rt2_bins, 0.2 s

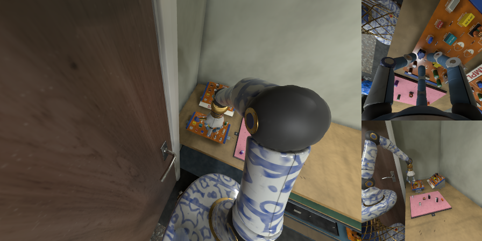R 410 192 74, -1 0 -100, 100 0 -1, 26, tips 0 -21 146, 18 10 146, -18 10 146. Base. Camera 6 183 677, 53 25 -81, 43 -90 0

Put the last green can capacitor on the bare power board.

0 129 120 128 128 128 128 220 128 129 128 126 127 127 130 127 128 128 128 128
